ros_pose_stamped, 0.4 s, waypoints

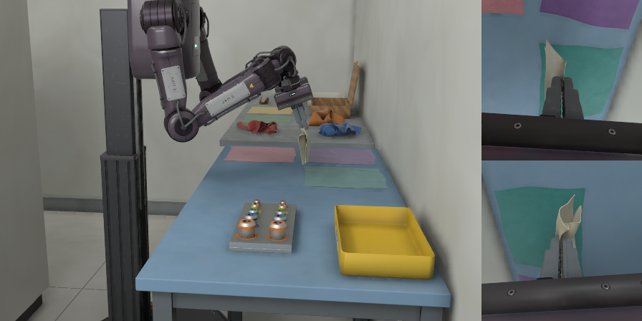R 475 -91 176, 33 -1 -94, -94 0 -33, 2. L 475 90 178, 34 0 -94, 94 0 34, 2. Base. Camera 421 -1879 493, -7 97 -23, 100 8 0
right_pose: {position: {x: 0.4750, y: -0.0914, z: 0.1757}, orientation: {x: -0.697, y: 0.697, z: -0.120, w: 0.116}}
right_gripper: {position: 0.0025}
left_pose: {position: {x: 0.4748, y: 0.0902, z: 0.1782}, orientation: {x: 0.695, y: 0.697, z: 0.124, w: 0.123}}
left_gripper: {position: 0.0021}
base: {forward: 0.0000, left: 0.0000, turn_left: 0.000}

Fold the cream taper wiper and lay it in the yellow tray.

right_pose: {position: {x: 0.4788, y: -0.0908, z: 0.1779}, orientation: {x: -0.697, y: 0.697, z: -0.122, w: 0.117}}
right_gripper: {position: 0.0040}
left_pose: {position: {x: 0.4782, y: 0.0910, z: 0.1805}, orientation: {x: 0.695, y: 0.697, z: 0.125, w: 0.123}}
left_gripper: {position: 0.0000}
base: {forward: 0.0000, left: 0.0003, turn_left: 0.000}
